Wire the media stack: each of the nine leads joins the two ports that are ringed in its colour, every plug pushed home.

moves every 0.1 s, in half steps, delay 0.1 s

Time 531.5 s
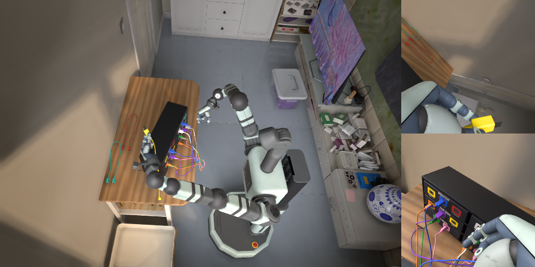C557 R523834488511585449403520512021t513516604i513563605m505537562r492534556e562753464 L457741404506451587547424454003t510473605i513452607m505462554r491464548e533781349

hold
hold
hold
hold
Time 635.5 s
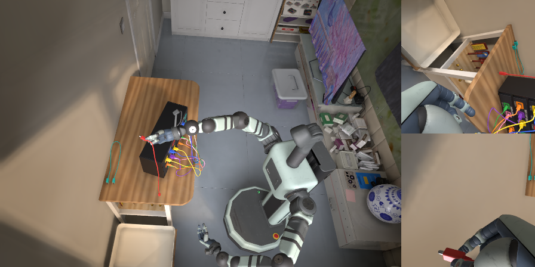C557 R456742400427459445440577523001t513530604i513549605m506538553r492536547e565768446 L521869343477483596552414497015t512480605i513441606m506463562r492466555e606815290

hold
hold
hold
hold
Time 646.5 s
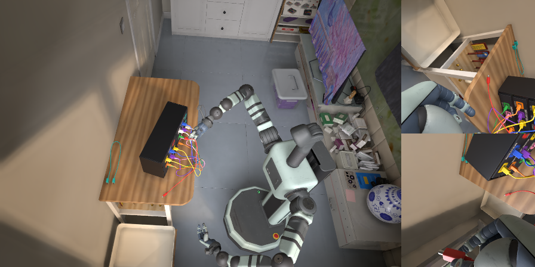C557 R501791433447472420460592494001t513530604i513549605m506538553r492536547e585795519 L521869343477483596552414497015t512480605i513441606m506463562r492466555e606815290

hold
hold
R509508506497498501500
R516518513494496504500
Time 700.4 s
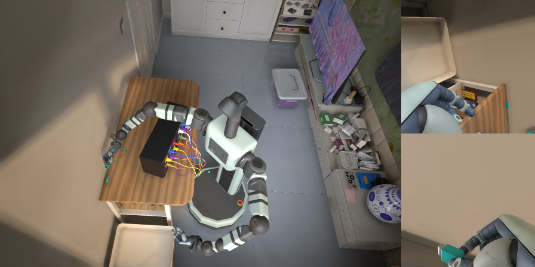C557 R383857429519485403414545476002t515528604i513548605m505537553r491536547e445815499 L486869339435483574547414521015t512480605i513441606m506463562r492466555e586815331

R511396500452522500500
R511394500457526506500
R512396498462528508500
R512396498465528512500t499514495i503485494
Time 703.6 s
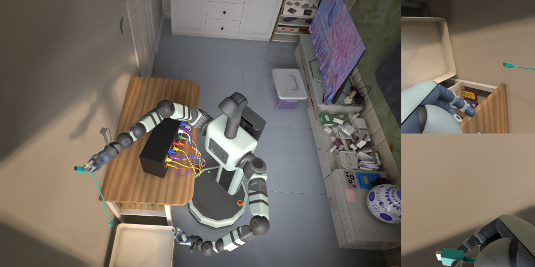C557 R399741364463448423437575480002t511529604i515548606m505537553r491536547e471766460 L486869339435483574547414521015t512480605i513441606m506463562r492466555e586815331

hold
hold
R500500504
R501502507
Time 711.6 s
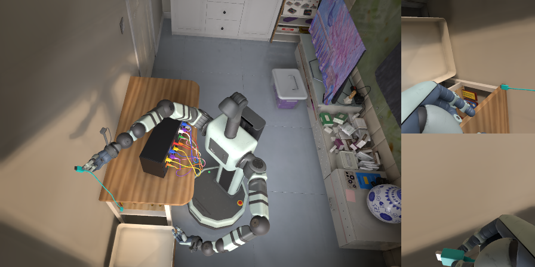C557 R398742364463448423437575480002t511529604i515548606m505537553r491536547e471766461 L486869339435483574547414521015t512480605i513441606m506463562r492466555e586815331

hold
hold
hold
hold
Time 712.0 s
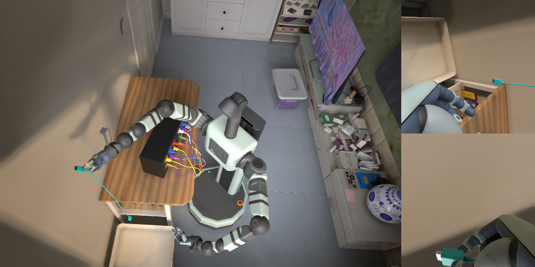C557 R398742364463448423437575480002t511529604i515548606m505537553r491536547e471766461 L486869339435483574547414521015t512480605i513441606m506463562r492466555e586815331

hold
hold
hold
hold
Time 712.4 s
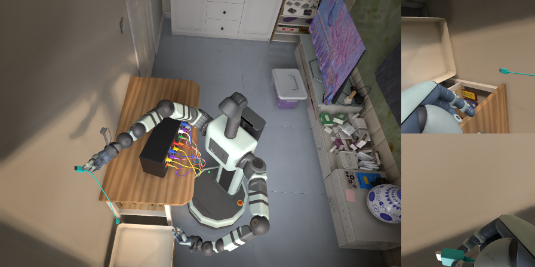C557 R398742364463448423437575480002t511529604i515548606m505537553r491536547e471766461 L486869339435483574547414521015t512480605i513441606m506463562r492466555e586815331

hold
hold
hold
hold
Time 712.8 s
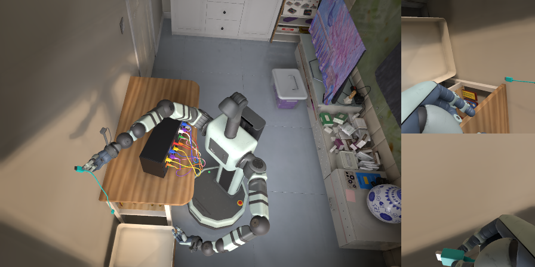C557 R398742364463448423437575480002t511529604i515548606m505537553r491536547e471766461 L486869339435483574547414521015t512480605i513441606m506463562r492466555e586815331

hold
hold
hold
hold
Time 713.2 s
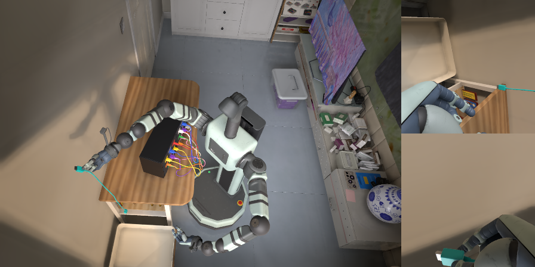C557 R398742364463448423437575480002t511529604i515548606m505537553r491536547e471766461 L486869339435483574547414521015t512480605i513441606m506463562r492466555e586815331

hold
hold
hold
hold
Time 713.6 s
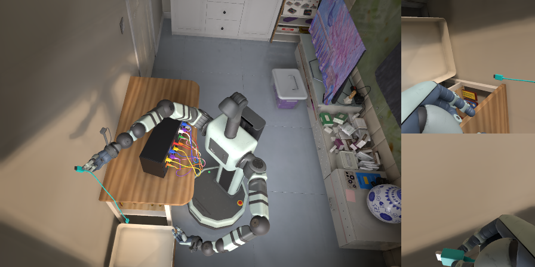C557 R398742364463448423437575480002t511529604i515548606m505537553r491536547e471766461 L486869339435483574547414521015t512480605i513441606m506463562r492466555e586815331

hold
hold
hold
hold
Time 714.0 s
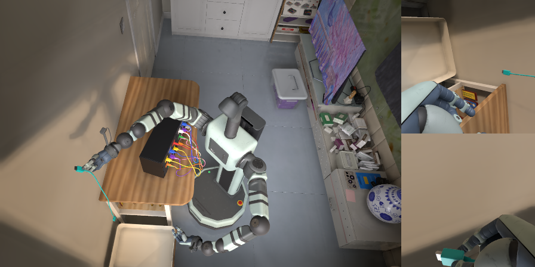C557 R398742364463448423437575480002t511529604i515548606m505537553r491536547e471766461 L486869339435483574547414521015t512480605i513441606m506463562r492466555e586815331

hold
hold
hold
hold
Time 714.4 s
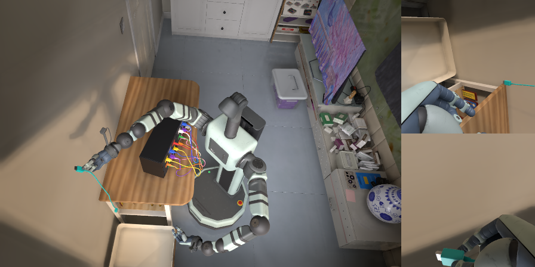C557 R398742364463448423437575480002t511529604i515548606m505537553r491536547e471766461 L486869339435483574547414521015t512480605i513441606m506463562r492466555e586815331

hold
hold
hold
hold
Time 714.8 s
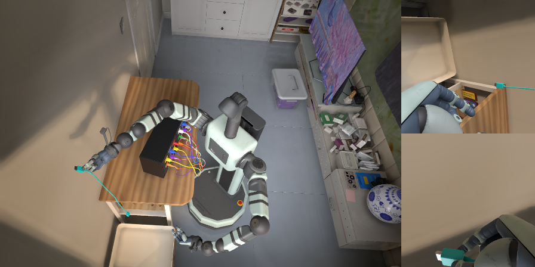C557 R398742364463448423437575480002t511529604i515548606m505537553r491536547e471766461 L486869339435483574547414521015t512480605i513441606m506463562r492466555e586815331

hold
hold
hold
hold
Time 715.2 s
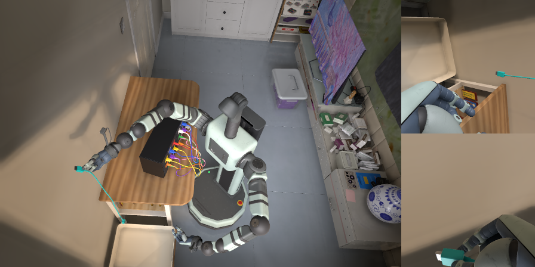C557 R398742364463448423437575480002t511529604i515548606m505537553r491536547e471766461 L486869339435483574547414521015t512480605i513441606m506463562r492466555e586815331

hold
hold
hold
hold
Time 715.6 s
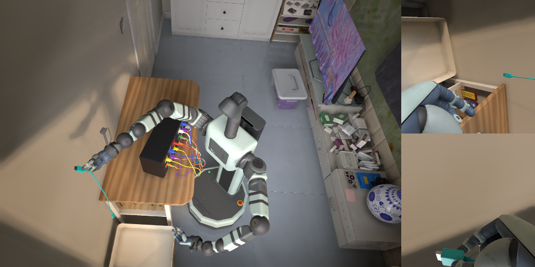C557 R398742364463448423437575480002t511529604i515548606m505537553r491536547e471766461 L486869339435483574547414521015t512480605i513441606m506463562r492466555e586815331

B499502498
B495508493
B490517486
B486526479
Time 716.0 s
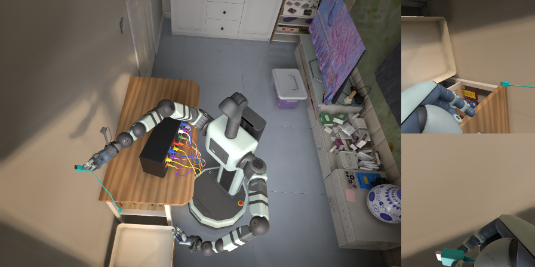C557 R398743366462448424437575481002t511529604i515548606m505537553r491536547e473766461 L486869340436483575547414521015t512480605i513441606m506463562r492466555e586815330

R515492500 B482535472
B478542466
B474548461
B472553458
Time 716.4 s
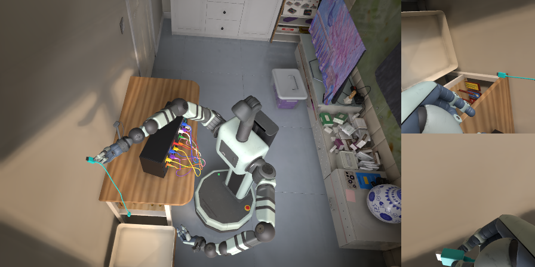C557 R409742375455448427435575486002t511529604i515548606m505537553r491536547e489766463 L494869341443483580549414516015t512480605i513441606m506463562r492466555e592815323

B471557454
B470559452
B469560451
B470559453
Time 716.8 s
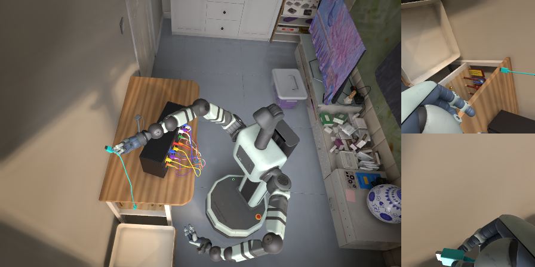C557 R428742389444448435434575497002t511529604i515548606m505537553r491536547e523766463 L506869341457483588551414508015t512480605i513441606m506463562r492466555e600815308

B470558453
B472554456
B475549460
B477543465
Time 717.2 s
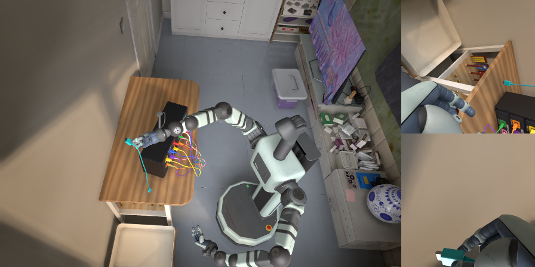C557 R443742397437448442434575505002t511529604i515548606m505537553r491536547e543766460 L515869340467482593552414502015t512480605i513441606m506463562r492466555e604815298

B481535471
B485528477
B490519484
B494510492
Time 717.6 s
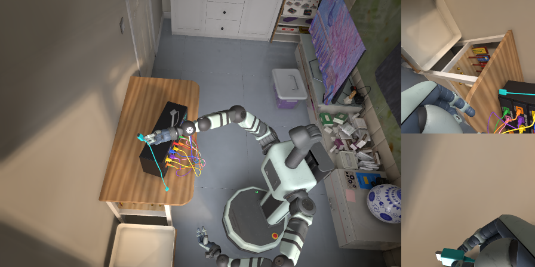C557 R454742401432448448434575510002t511529604i515548606m505537553r491536547e561766455 L521869339475482595552414498015t512480605i513441606m506463562r492466555e606815288

hold
hold
hold
hold
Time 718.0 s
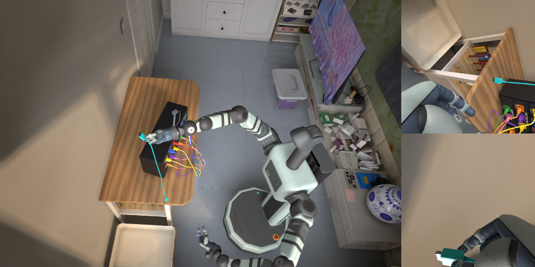C557 R454742402432448449435575511002t511529604i515548606m505537553r491536547e563766454 L521869340476483596551414497015t512480605i513441606m506463562r492466555e606815287

hold
hold
hold
hold
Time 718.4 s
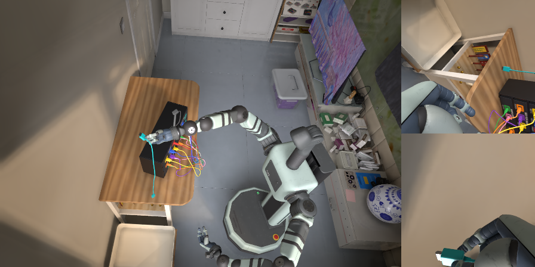C557 R455742402432448448434575511002t511529604i515548606m505537553r491536547e564766454 L522869339476483595552414497015t512480605i513441606m506463562r492466555e607815287

hold
hold
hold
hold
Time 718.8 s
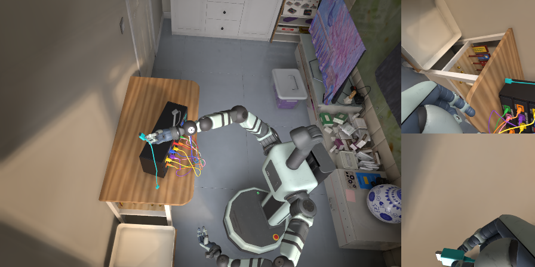C557 R455742402432448448435575511002t511529604i515548606m505537553r491536547e564766454 L521869339476483596552414497015t512480605i513441606m506463562r492466555e606815287

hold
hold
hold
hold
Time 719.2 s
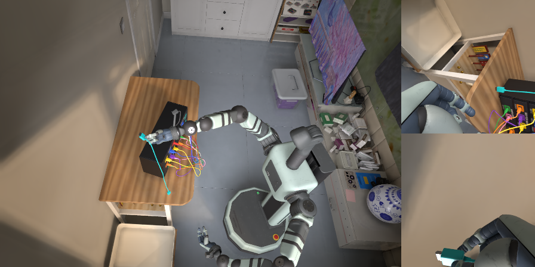C557 R455742402432448448434575511002t511529604i515548606m505537553r491536547e564766454 L521869339476483596552414497015t512480605i513441606m506463562r492466555e606815287

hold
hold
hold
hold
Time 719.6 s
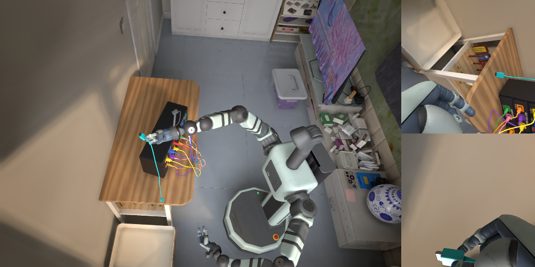C557 R455742402432448448434575511002t511529604i515548606m505537553r491536547e564766454 L521869339476483596552414497015t512480605i513441606m506463562r492466555e606815287

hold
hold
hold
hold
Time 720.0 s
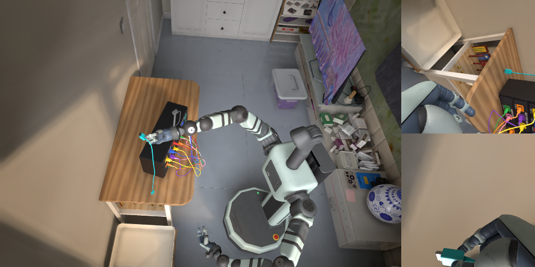C557 R455742402432448448434575511002t511529604i515548606m505537553r491536547e564766454 L521869339476483596552414497015t512480605i513441606m506463562r492466555e606815287

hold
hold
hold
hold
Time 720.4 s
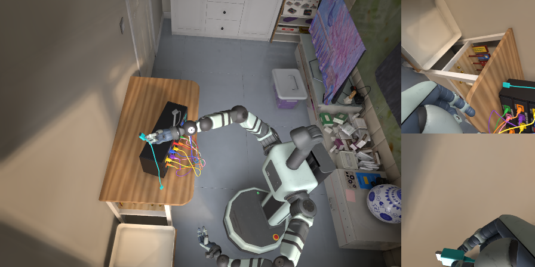C557 R455742402432448448434575511002t511529604i515548606m505537553r491536547e564766454 L521869339476483596552414497015t512480605i513441606m506463562r492466555e606815287

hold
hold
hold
R505502504
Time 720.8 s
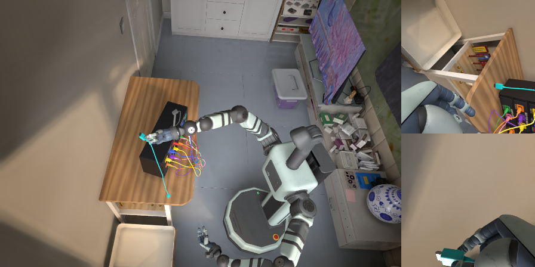C557 R455742402432448448434575511002t511529604i515548606m505537553r491536547e564766454 L521869339476483596552414497015t512480605i513441606m506463562r492466555e606815287

R506508507497498501500
R505514509497496501500
R507520509497494501500
R509526510496492500500
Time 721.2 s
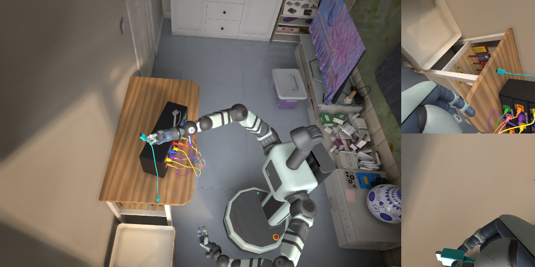C557 R455744402433447448434575509002t511529604i515548606m505537553r491536547e564766457 L521869339476483596552414497015t512480605i513441606m506463562r492466555e606815287

R511530511496490499500
R511530511498488495500
R510530508497488492500
R509528506497488490500
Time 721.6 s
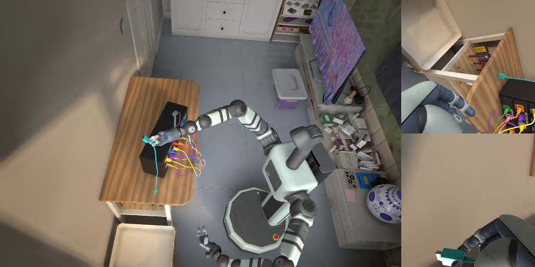C557 R457751404436447444435576502002t511529604i515548606m505537553r491536547e563767465 L521869339476483596552414497015t512480605i513441606m506463562r492466555e606815287

R507524505499488491500
R507514503499492493500
R506508502500494494500
R506504502
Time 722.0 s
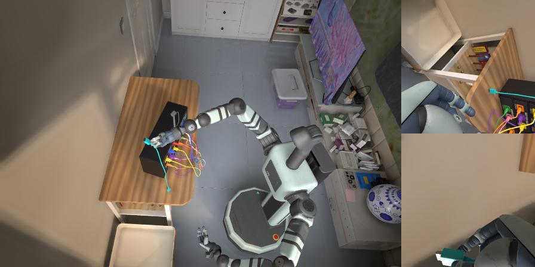C557 R458756405437451440441580496002t511529604i515548606m505537553r491536547e563769470 L521869339476483596552414497015t512480605i513441606m506463562r492466555e606815287

hold
R504498501
hold
hold
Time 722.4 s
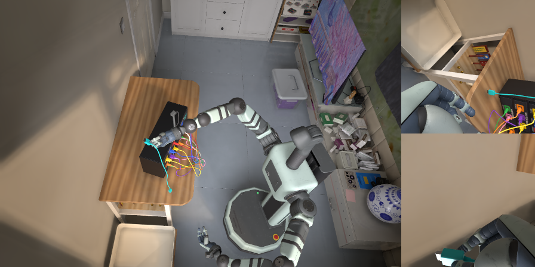C557 R458756405437451439441581496002t511529604i515548606m505537553r491536547e563769470 L521869339476483596552414497015t512480605i513441606m506463562r492466555e606815287

hold
hold
R502498501
hold
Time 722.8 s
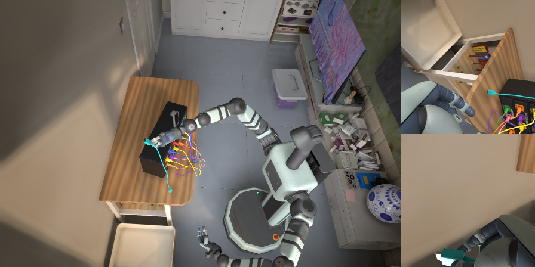C557 R458756405437451439441581496002t511529604i515548606m505537553r491536547e563769470 L521869339476483596552414497015t512480605i513441606m506463562r492466555e606815287

hold
hold
hold
R504498501
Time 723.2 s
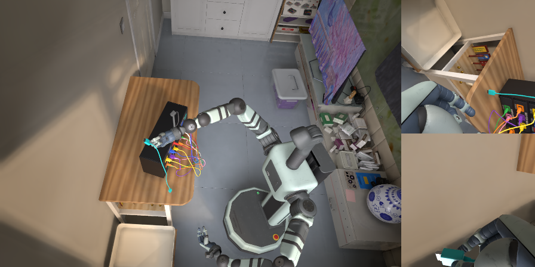C557 R458756404437451439441581496002t511529604i515548606m505537553r491536547e563769470 L521869339476483596552414497015t512480605i513441606m506463562r492466555e606815287

hold
hold
hold
hold
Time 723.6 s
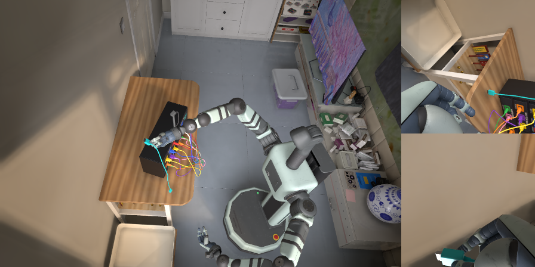C557 R458756404437451439441581496002t511529604i515548606m505537553r491536547e563769470 L521869339476483596552414497015t512480605i513441606m506463562r492466555e606815287

hold
hold
R509498506498498499500
R514498508497494497500
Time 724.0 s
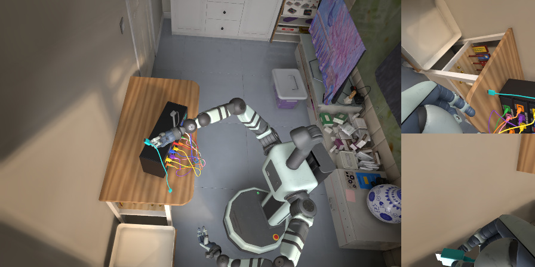C557 R458756404437451439441581496002t511529604i515548606m505537553r491536547e563769470 L521869339476483596552414497015t512480605i513441606m506463562r492466555e606815287

R523498512495490496500
R533498515496486494500
R541500521495482491500
R549502524496480490500
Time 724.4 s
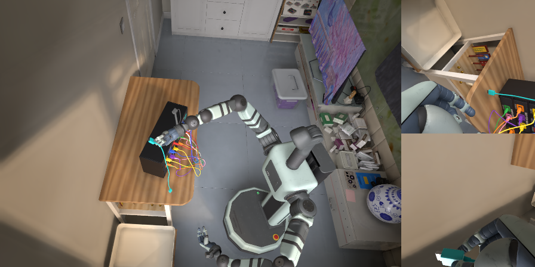C557 R464756406441452435445583489002t511529604i515548606m505537553r491536547e565769475 L521869339476483596552414497015t512480605i513441606m506463562r492466555e606815287

R552504525497480490500
R553506524501478492500
R555510524502478494500
R556514527502478494500
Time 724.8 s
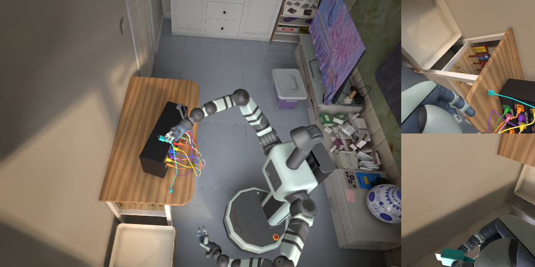C557 R475757411449455427453586480002t511529604i515548606m505537553r491536547e570771487 L521869339476483596552414497015t512480605i513441606m506463562r492466555e606815287

R557520530502478494500
R559526530501480496500
R560532533499480497500
R561538535496480499500
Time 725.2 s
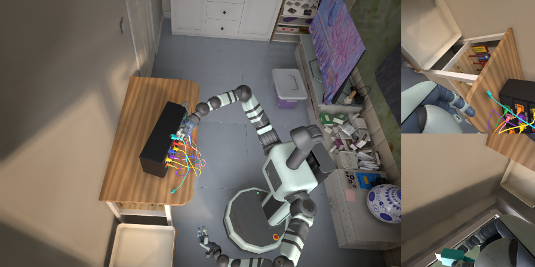C557 R487763417459457419460588474002t511529604i515548606m505537553r491536547e575776499 L521869340476483596552414497015t512480605i513441606m506463562r492466555e606815287

R562546538491480496500
R564552539487482495500
R563558541483482495500e524594559
R563564543480480496500e524608553
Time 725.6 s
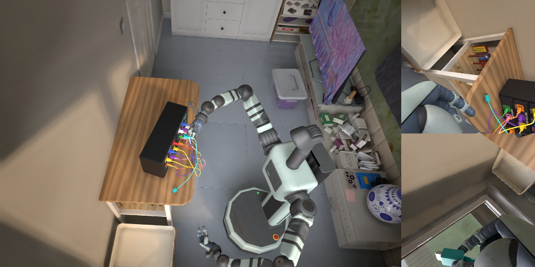C557 R501773426469452418467586462002t511529604i515548606m505537553r491536547e581789512 L521869340476483596552414497015t512480605i513441606m506463562r492466555e606815287

R559570546477480497500e531612545
R559572546475480498500
R559574547474482496500
R558574549476482495500
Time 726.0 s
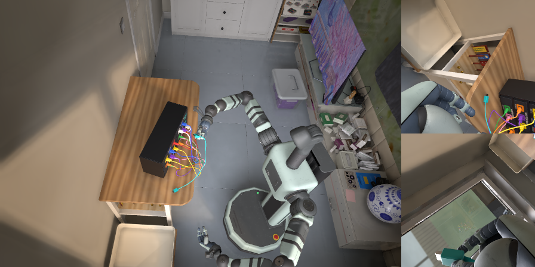C557 R514789436479438424475578443002t511529604i515548606m505537553r491536547e589814523 L521869340476483596552414497015t512480605i513441606m506463562r492466555e606815287

R554576552481484493500
R552576553489486491500
R550576557497490490500
R547572560505494487500
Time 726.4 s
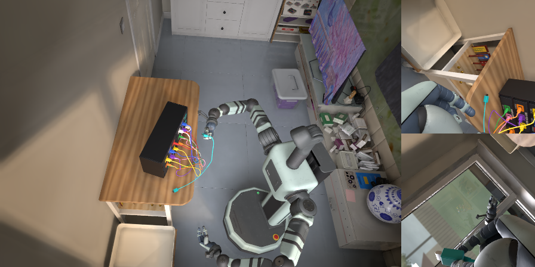C557 R525806448483431430487572432002t511529604i515548606m505537553r491536547e602834525 L521869340476483596552414497015t512480605i513441606m506463562r492466555e606815287

R545570564514498486500
R542568567521500485500
R540568568528502485500
R534570570530504489500
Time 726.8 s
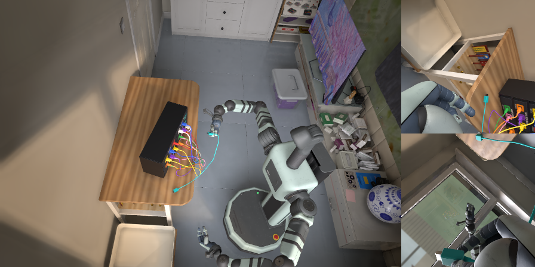C557 R534822462476441422496580441002t511529604i515548606m505537553r491536547e616839525 L521869340476483596552414497015t512480605i513441606m506463562r492466555e606815287

R528570570532506491500
R524570570531506493500
R518572572528508494500
R513572570526510495500
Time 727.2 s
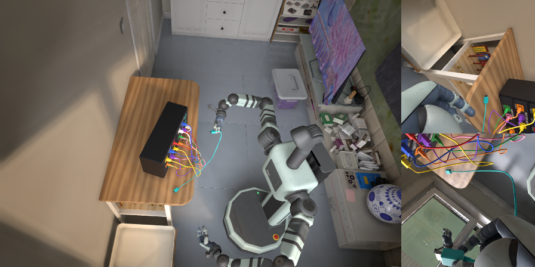C557 R539838477469462413499592460002t511529604i515548606m505537553r491536547e624831526 L521869340476483596552414497015t512480605i513441606m506463562r492466555e606815287

R510574571522514494500
R508572572521516491500
R504572571516518487500
R499572571514522482500
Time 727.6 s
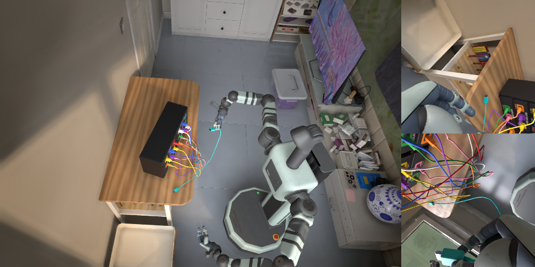C557 R540855493458478412501597476002t511529604i515548606m505537553r491536547e626824527 L521869340476483596552414497015t512480605i513441606m506463562r492466555e606815287

R497572572510526474500
R493568571506528470500
R486562568503532467500
R476558564500536463500
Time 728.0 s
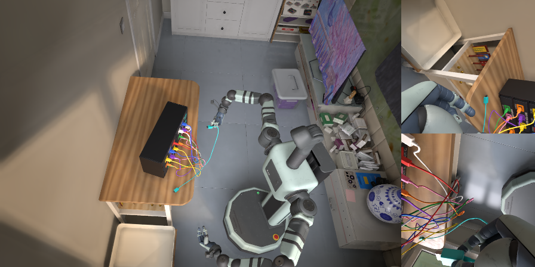C557 R538871509438494422516596479002t511529604i515548606m505537553r491536547e623823527 L521869340476483596552414497015t512480605i513441606m506463562r492466555e606815287

R464552557498538467500
R452546545498538473500
R440534532502534486500
R430524519506528496500
